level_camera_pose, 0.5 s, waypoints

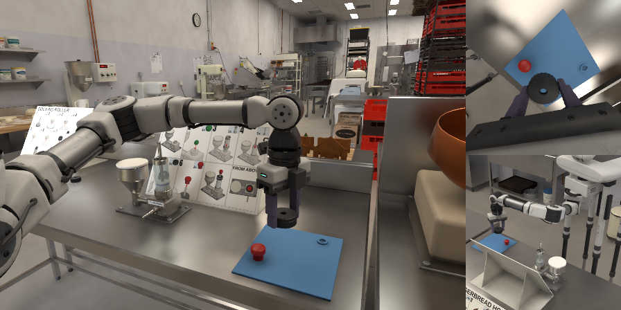R 100 296 567, 1 100 0, 80 -1 60, 56. Camera 405, -1 27 96, 100 3 0
R525574392501600500580499560056

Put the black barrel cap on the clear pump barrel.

R495546416500600500555500583051
